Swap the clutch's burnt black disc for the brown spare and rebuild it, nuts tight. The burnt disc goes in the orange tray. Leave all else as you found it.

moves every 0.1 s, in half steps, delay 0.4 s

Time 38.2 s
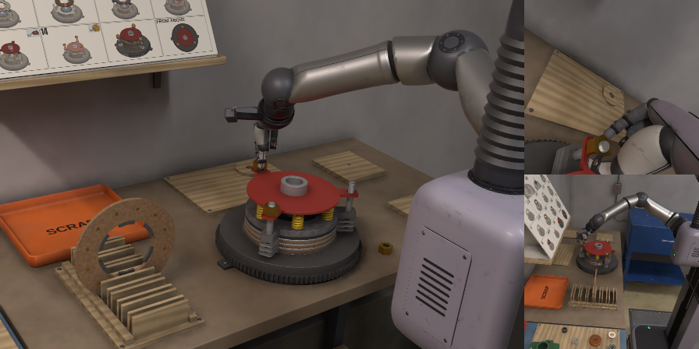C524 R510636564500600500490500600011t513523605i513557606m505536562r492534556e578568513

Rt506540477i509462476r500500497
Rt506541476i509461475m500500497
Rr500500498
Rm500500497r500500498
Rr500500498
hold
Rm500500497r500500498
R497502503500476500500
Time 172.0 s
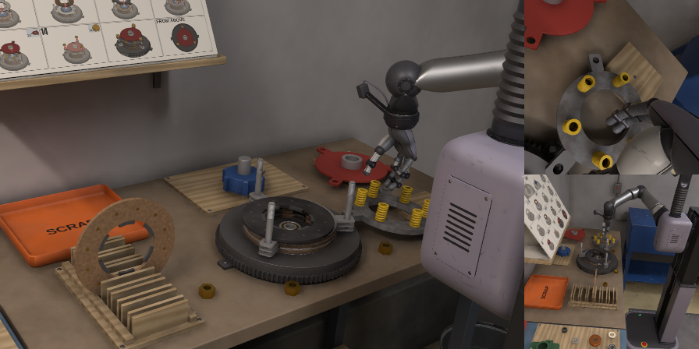C524 R569638566458587476574549546072t512497604i520581606m505582606r492534555e643572544

R499464497512458486500
R492464494514460486500
R484466491514460488500
R465468485514462488500
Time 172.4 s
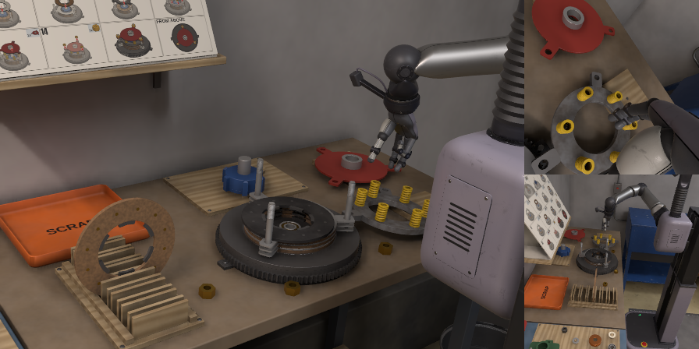C524 R570631566472592474563538567077t512495604i520583605m505584605r492534555e642569543

R444474479511466489500e431474510
R416486472507478494500
R395500467
R381508464
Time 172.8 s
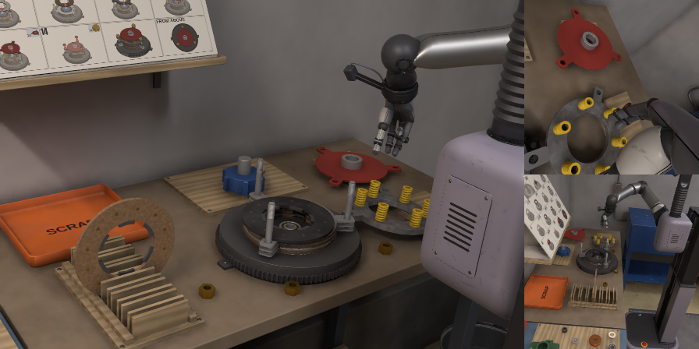C524 R567625565485596477547528584077t512495604i520583606m505584605r492534555e639564542

R378512460e361492505
R386518462e370506500
R402526466e383518499
R434544477e413526501
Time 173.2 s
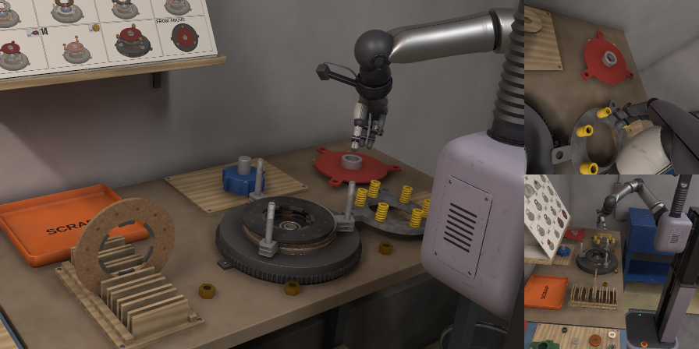C524 R551624561490597478540524589077t512495604i520583606m505584605r492534555e622559543

R465562485e440534508
R488570493e461536510
R499566497e472534510
R502544496e479528509
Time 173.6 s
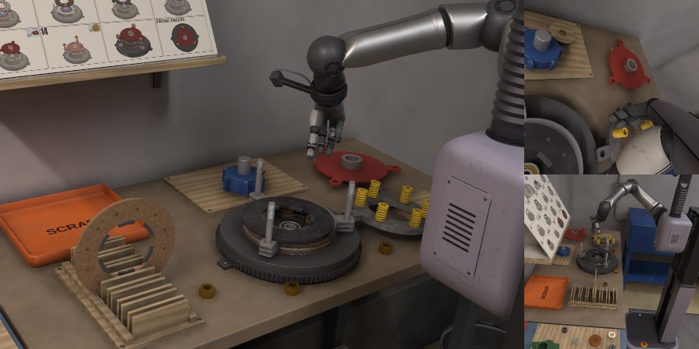C524 R532630555490597478540524589077t512495604i520583606m505584605r492534555e603559543

hold
R502506496
hold
hold
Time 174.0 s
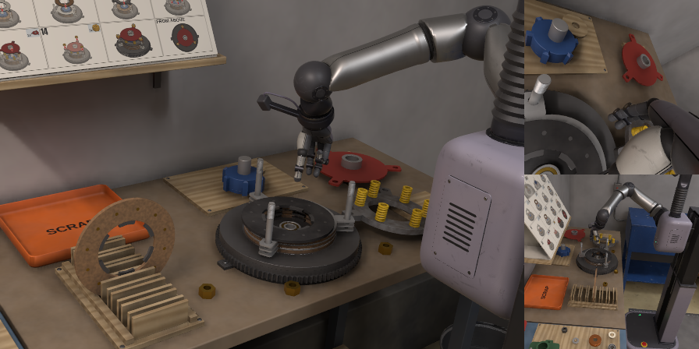C524 R532639555490597478540524589077t512495604i520583606m505584605r492534555e599563544

hold
hold
R501502498
hold
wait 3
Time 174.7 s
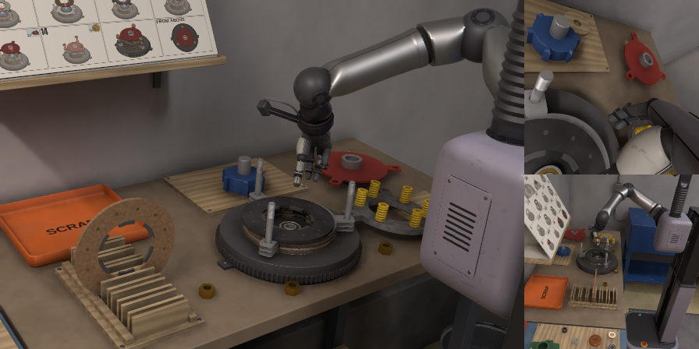C524 R532640555490597478540524589077t512495604i520583606m505584605r492534555e599564545

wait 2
R501522498
R500542500501498498500
R500558500
R498560499
R500554500500500500500
R503544499e482536508
R505528509
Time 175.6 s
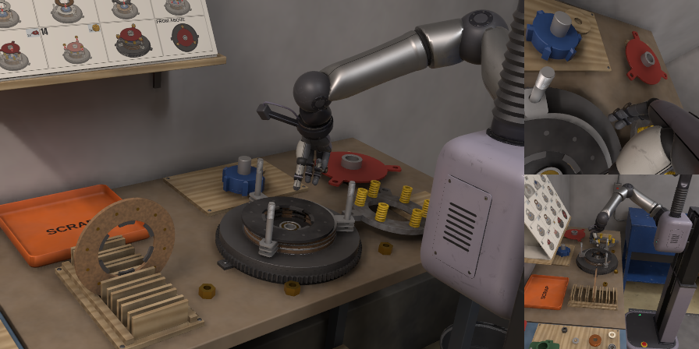C524 R532644556490597478539524589077t512495604i520583606m505584605r492534555e598566545

R511514520
R515504528
R518500529
R517500531
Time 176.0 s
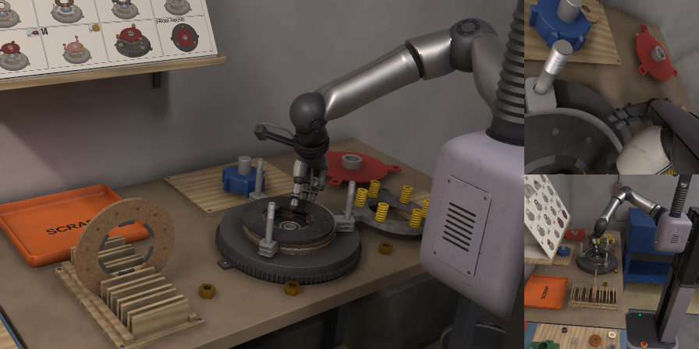C524 R532653556491597478539524589077t512495604i520583606m505584605r492534555e596570546

R516498528498500499500t501503501i500496500m500496500
R510494517492500503500i500489500m500488500
R504490502486500507500i500489500
R500490494481500509500i500490500m500488500
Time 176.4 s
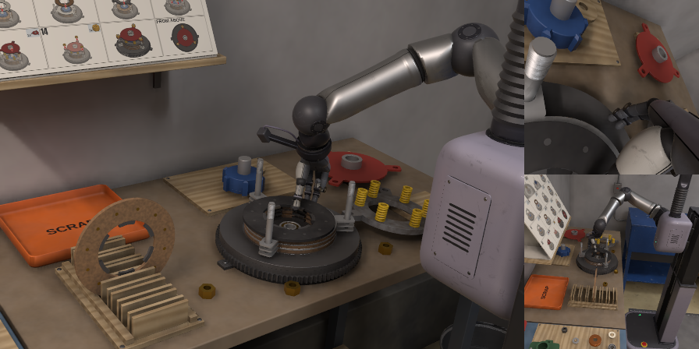C524 R534654561491597478539524589079t512493604i520583606m505584605r492534555e599571547

R500494494478500511500t500501500i500489500m500488500
R501500498476500510500i500489500m500488500
R502502501476500510500t500501500i500495500m500495500
R502502501476500510500t500518501i499495499m500494498r500500499e511532511
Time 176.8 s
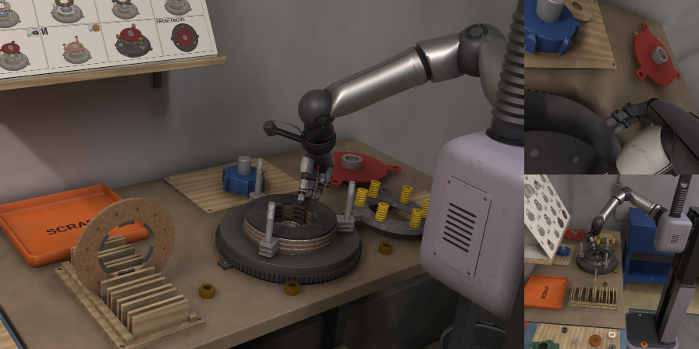C524 R535653564488595473539530587065t513495604i520572606m505573605r492534555e602571548

R503502499476500512500t500504500i500496500m500496500r500500501
R503502499476500512500t500508499r500500501
R503504499476500512500t500507499
R503502499476500510500t500510500i500499500
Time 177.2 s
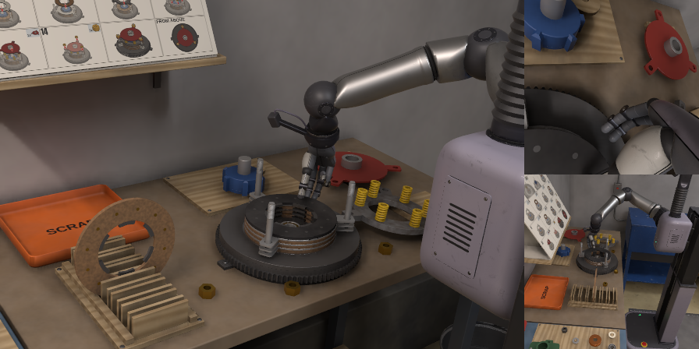C524 R535652564483590459536544582053t513497605i520562606m505561605r492534555e606574550

R503504499476500510500t500513500
R503502499476500510500t501516498i499492498m500493497r500500499
R503504499476500510500t503534488i498482494m500484493r500500497
R504504500478500511500t500503500i500499500m501500500r499500500
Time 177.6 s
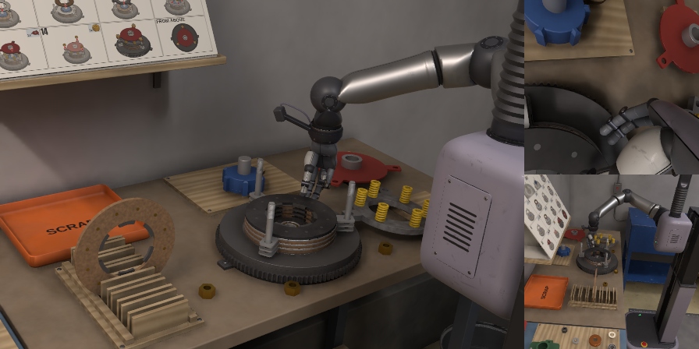C524 R535652564477581447533558574036t513509605i520558606m505557606r492534556e610578551

R503504499478500511500t499492503i501508502m500508503r500500501
hold
R502502496492500503500
hold
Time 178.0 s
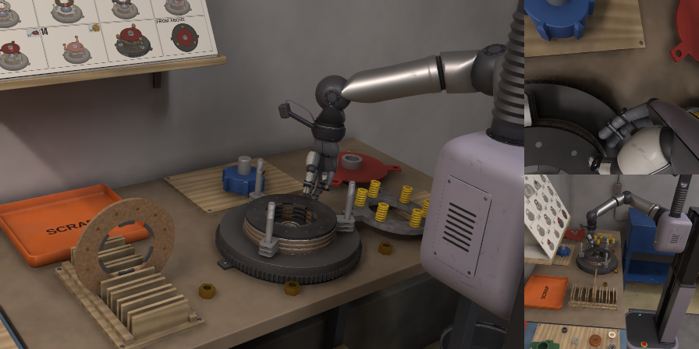C524 R535652564473571436529570565000t514535600i518546602m505547601r492534554e612581552

R502500496t500507500i500496500m500496500
Ri500495500m500495500
Ri500495500m500495500
Rt500506500i500495500m500495500
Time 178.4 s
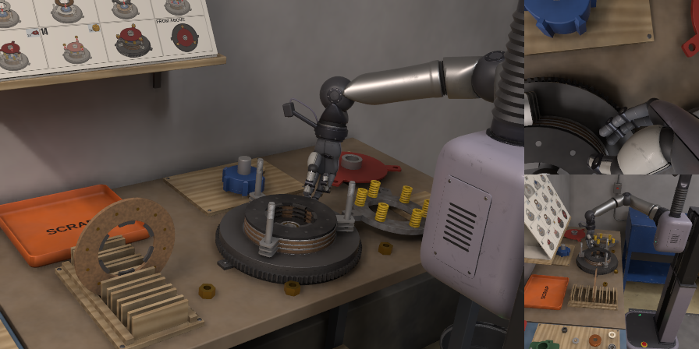C524 R535652564470565430526576559023t513522605i520557605m505557605r492534555e613583552

Rt500505500i500495500m500495500
Rt500505500i500494500m500495500
Rt500500499i500494500m500495500
Ri500494500m500495500
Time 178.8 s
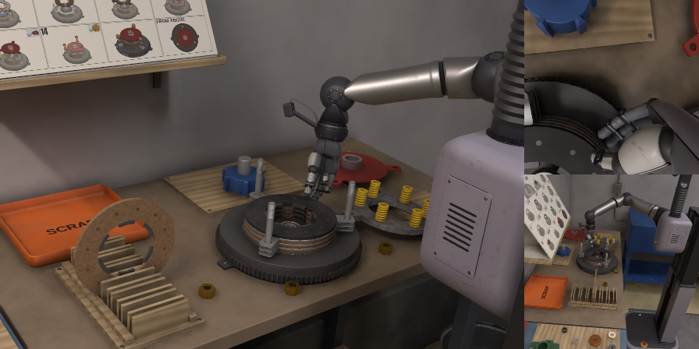C524 R535652564470564430526576559011t513529605i520552605m505552605r492534555e613583552

Rt500503499i500497499m500498499
Rt500510497i499497498m500498498r500500499
Rt500511497i499497498m500498498
Rt501510497i499499498m500498499r500500498
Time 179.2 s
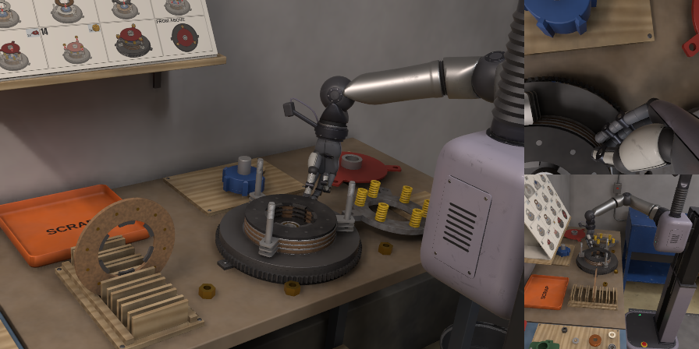C524 R535652564470564430526576559002t513531605i520545606m505546606r492534555e613583552

Rt501504499i500501499m500500501r500500497
hold
R502500496499500502500
R501496498490500504500t501506498i500498499m500498498
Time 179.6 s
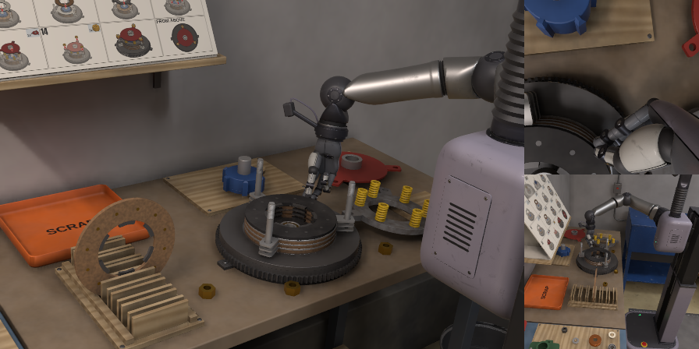C524 R535652564470564430526576559000t512535604i519542605m505544604r492534554e613583552

R503490499481500509500
R503486499473500513500t501503500i500499500m500500499r500501500
R504484500470500514500r500501499e488538504
R503482499470500514500
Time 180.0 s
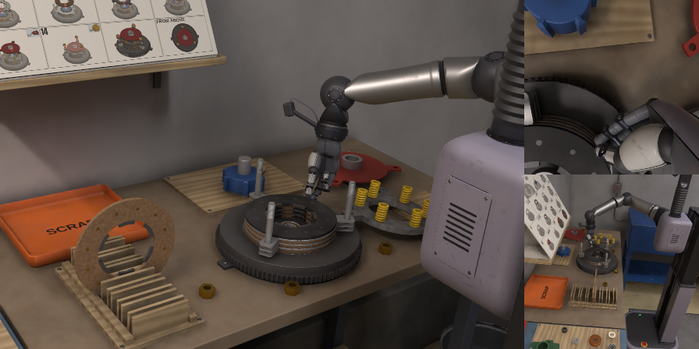C524 R535652564470564429526577558000t512536604i520543605m505544605r492534552e613584552

R504482500469500513500t500502499m500499500
R503478497469500513500
R503472497469500513500
R504468495470500514500i499498499
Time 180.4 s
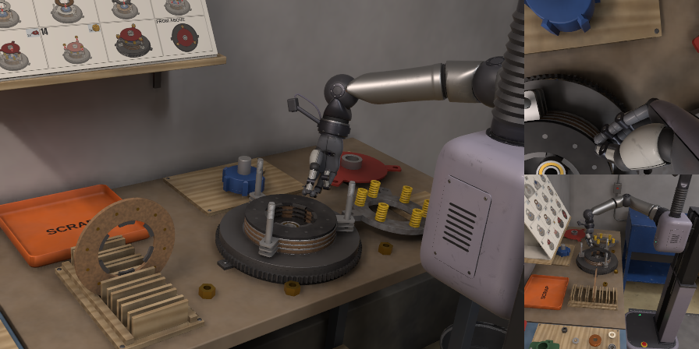C524 R535649564465550420520587546000t513537604i520544605m505545604r492535551e614588553

R504460495470500514500
R504450495474500511500
R502436496479500509500
R502420496
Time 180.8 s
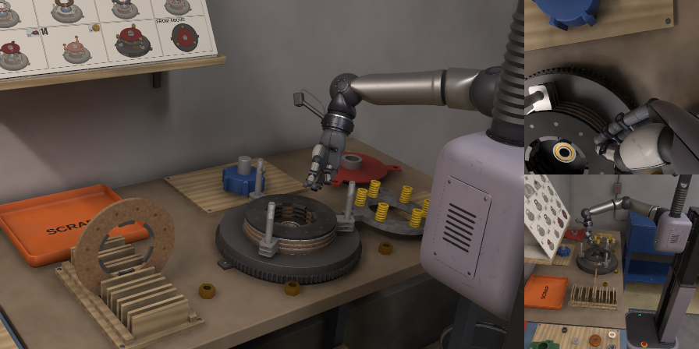C524 R535644565462531413513595528000t513537604i520544605m505545605r492535551e614591553

R507410499495502502500
R527414507500510500500e511480500
R550426516500520500500e540484497
R577452528500532500500
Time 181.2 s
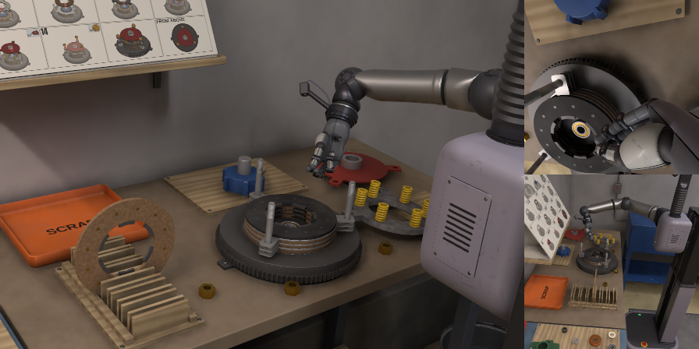C524 R536634565460515409507599514000t512537604i520544605m505545605r492535551e613590553

R596478535500540500500
R603494538500544500500
R599500537500544500500
R585500531500536500500
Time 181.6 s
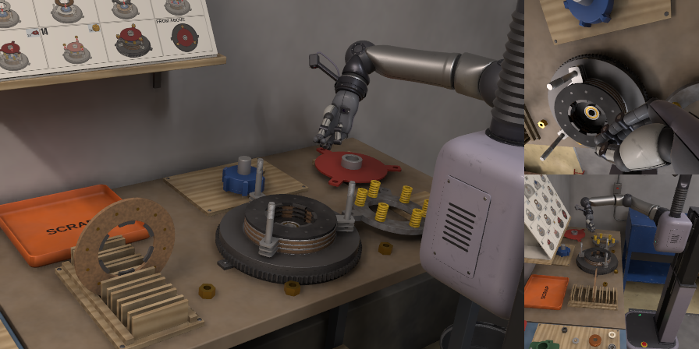C524 R540620567454514413507599512000t512537604i520544605m505545605r492535551e623585552

R566500523500528500500
R540500512500518500500
hold
hold
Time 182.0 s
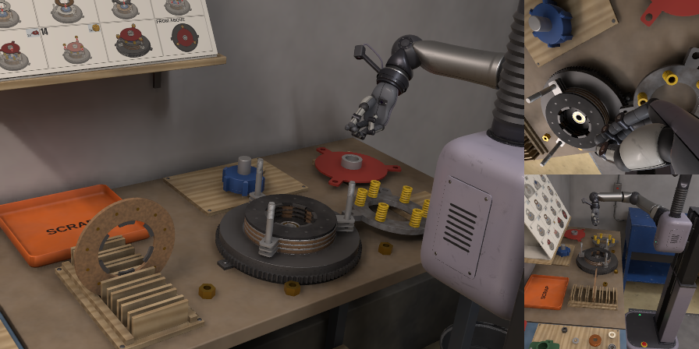C524 R559618576431514429510599510000t512537604i520544605m505545605r492535551e642586547

hold
hold
hold
R500500494
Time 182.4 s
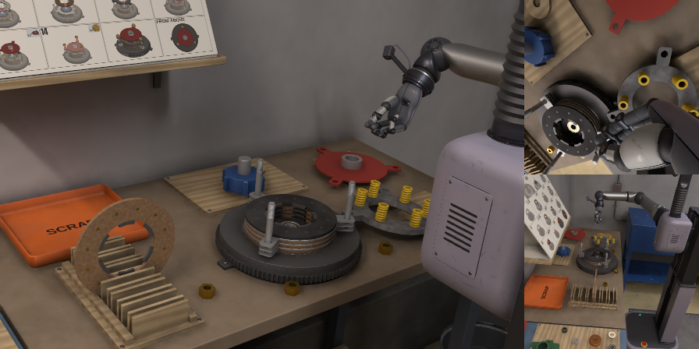C524 R563618578425514435511599509000t512537604i520544605m505545605r492535551e647586545

hold
R500500494
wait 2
R490502487509496493500t500499501i500502501m500502501
R478504480521492485500t500482503i502517503m500517503r500499502
R466504473528488479500t500465502i501533502m501532502r500499504e463486515
R463504469531488478500t500462499i500532499m500533499r500499504
R463504469531488478500i499523497m500522498
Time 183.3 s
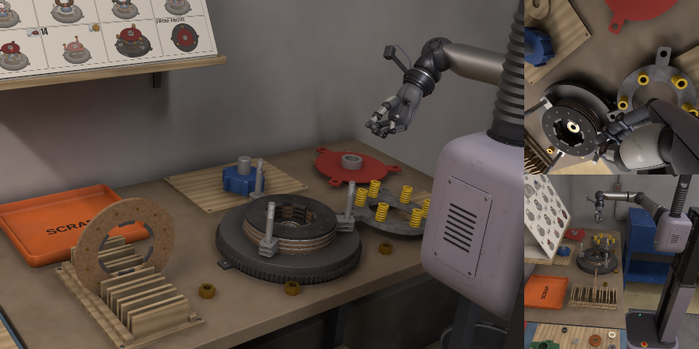C524 R563618577426517435513598512000t512536604i520546606m505546605r492535551e647586545

R465504470531488478500
R464504472531490478500
R465506470529490477500
R463506469529488477500
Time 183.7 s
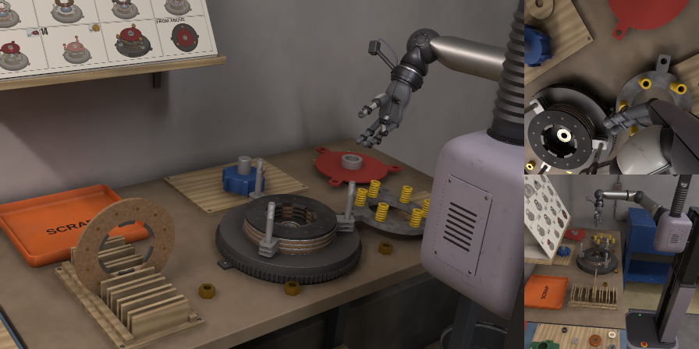C524 R557620574434536434522593528068t512500605i520579606m506580606r492533555e643583546

R463506469531488478500
R463506469531488478500
R463504469531488478500
R464506468531488478500
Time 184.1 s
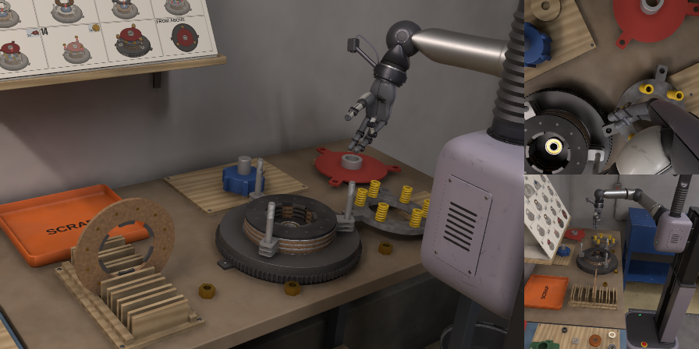C524 R551621569445556438532583546076t512495604i520584605m506583606r492533555e638579548

R463506469531488478500e430478506
R464506468531488478500e427480504
R463506469531488478500
R462508467531488478500
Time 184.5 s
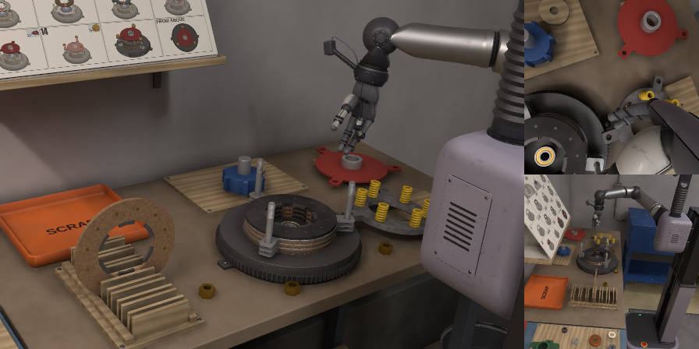C524 R545623565458573446538568563076t512495604i520584605m506583606r492533555e630573548

R464510468531490478500
R464514468531490478500
R465522470529488477500
R469538476525490480500
